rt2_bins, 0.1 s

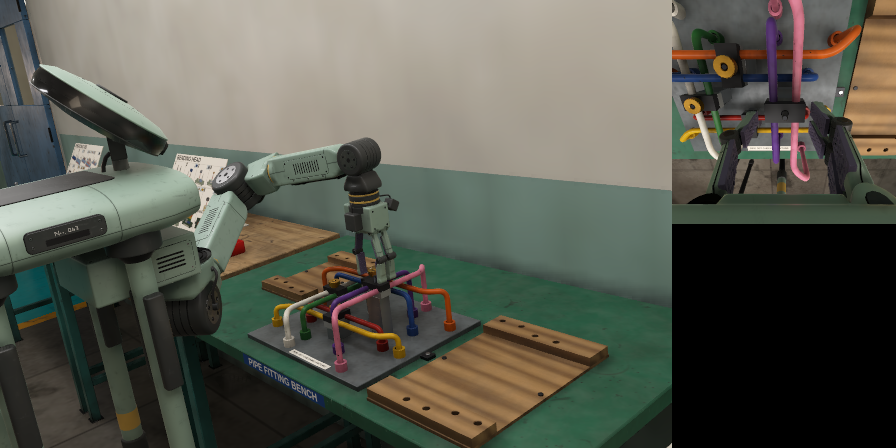R 586 -155 159, 0 0 -100, -1 -100 0, 65. Base. Camera -290 -1213 652, 58 77 -27, 77 -62 -13

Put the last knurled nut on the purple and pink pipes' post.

0 127 139 135 128 128 128 167 128 128 128
